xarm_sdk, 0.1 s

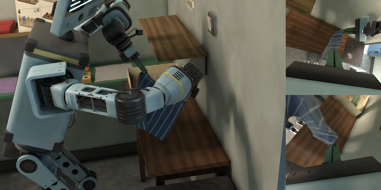R 561 -160 231, -1 59 -80, 66 61 44, 2. L 404 -92 358, 52 -12 -85, 8 -98 19, 2. Base. Camera 252 -1578 994, 8 89 -45, 99 -13 -8
right.set_servo_cartesian([560.6, -159.8, 230.7, 151.2, -23.3, 145.1])
right.set_gripper_position(15)
left.set_servo_cartesian([404.4, -91.8, 358.0, 167.3, -29.7, 11.4])
left.set_gripper_position(16)
base.move(0.0, 0.0, 0.0)

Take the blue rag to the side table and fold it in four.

right.set_servo_cartesian([571.4, -174.3, 242.7, 154.4, -17.8, 148.8])
right.set_gripper_position(2)
left.set_servo_cartesian([402.1, -109.6, 348.6, 165.6, -29.7, 9.7])
left.set_gripper_position(14)
base.move(0.0, -0.1, 0.0)
